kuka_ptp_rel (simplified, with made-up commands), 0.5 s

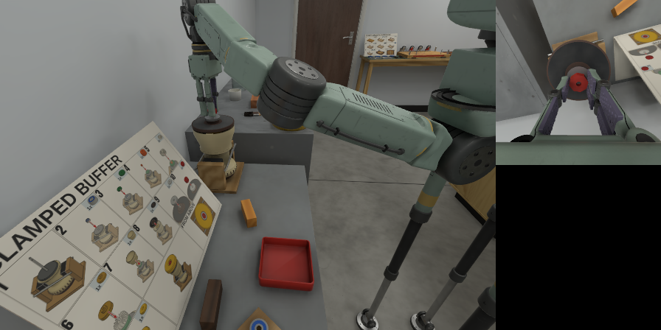R joints -10 110 75 66 77 111 140, 755 -249 250, 0 0 -100, 35 94 0, 30. Torso joints 612. Camera 620 438 470, 4 -85 -52, -100 -3 -4

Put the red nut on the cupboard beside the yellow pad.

PTP_REL {A1 -0.57, A2 2.43, A3 3.65, A4 -0.15, A5 -3.65, A6 -2.42, A7 -57.33}
GRIP(0.0)
